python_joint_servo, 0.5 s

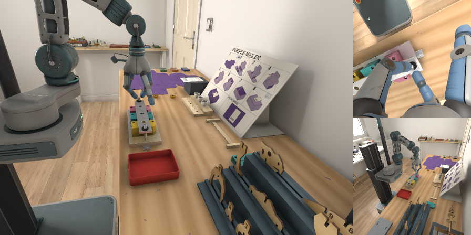R joints -68 71 -2 129 0 53 -24, 397 140 889, 0 0 -100, 93 36 0, 9, tips 0 -15 157, 113 0 148, 0 13 157, -114 0 146. Torso joints 518. Base. Camera 357 -639 1186, 23 86 -46, 97 -23 5
arm.servo_j([-1.191, 1.237, -0.042, 2.256, 0.005, 0.927, -0.417])
arm.gripper.move(0.009)
arm.move_thumb(0.000, -0.015, 0.157)
arm.move_index(0.113, 0.000, 0.148)
arm.move_middle(0.000, 0.013, 0.157)
arm.move_ring(-0.114, 0.000, 0.146)
torso.move(0.518)
base.move(0.000, 0.000, 0.000)

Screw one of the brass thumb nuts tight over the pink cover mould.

arm.servo_j([-1.177, 1.219, -0.129, 2.169, 0.007, 1.100, -0.416])
arm.gripper.move(0.016)
arm.move_thumb(0.000, -0.017, 0.158)
arm.move_index(0.124, 0.000, 0.138)
arm.move_middle(0.000, 0.017, 0.158)
arm.move_ring(-0.124, 0.000, 0.138)
